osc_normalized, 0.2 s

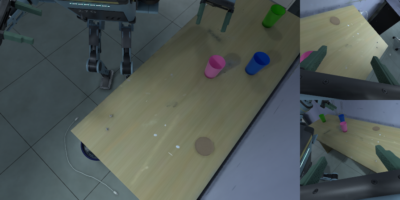R 438 -99 1152, -5 91 -42, 100 8 4, 110. L 290 503 1061, 79 -18 -59, -3 -97 25, 100. Camera 882 275 1656, -39 1 -92, -6 100 4

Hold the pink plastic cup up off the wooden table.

[0.000, 0.000, 0.000, 0.000, 0.000, 0.000, -1.00, -0.049, 0.148, -0.249, 0.083, -0.048, -0.025, -0.82]
